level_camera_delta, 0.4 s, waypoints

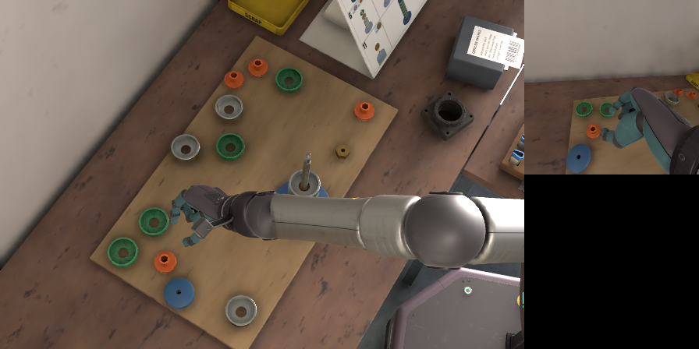R -134 1359 514, -43 87 -25, -49 0 87, 19, tips 15 23 124, 15 71 125, 7 44 74, -10 40 66, -22 39 60. Camera 1500, 1 91 42, 100 -1 0

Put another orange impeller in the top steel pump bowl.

R460585480501497500499i500500499m500500500r500500499l500500500
